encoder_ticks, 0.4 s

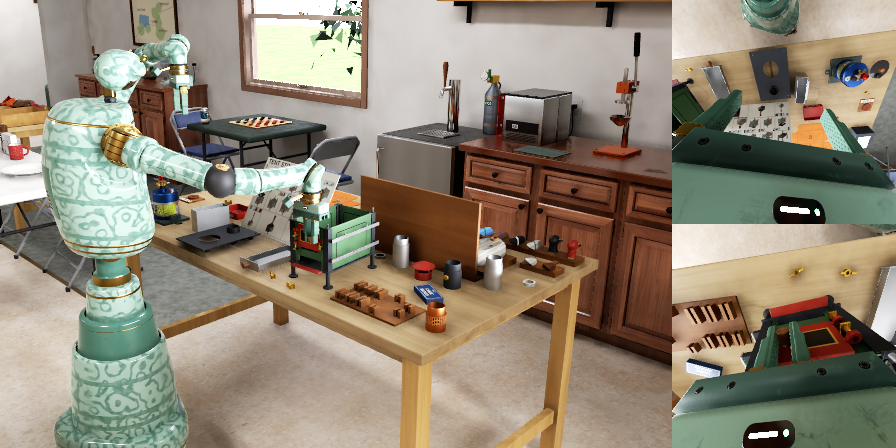R joints 73 47 -68 63 109 -107 22, 558 -416 161, 0 0 -100, -43 90 0, 17. L joints 145 44 -97 117 -87 122 -147, 309 170 499, 0 0 -100, 0 100 0, 110. Torso joints 380. Base. Camera -223 -2305 872, 40 86 -31, 91 -42 0
2884,2586,1274,2763,3285,825,2296,17,3696,2545,946,3379,1053,3435,370,110,380,0,0,2048

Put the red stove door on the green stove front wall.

2871,2584,1276,2759,3272,843,2285,0,3696,2545,946,3380,1053,3435,370,110,380,0,0,2048
